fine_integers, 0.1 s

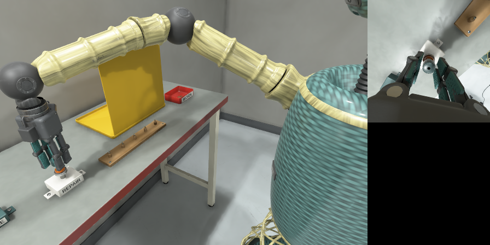R 806 143 98, 0 0 -100, -100 1 0, 35. Base. Camera 334 537 502, 21 -83 -52, -98 -22 -4
80550,14342,9798,22104,-22297,59,3499,0,0,0

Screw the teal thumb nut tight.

80572,14327,9773,26634,-16642,60,3502,0,1,3
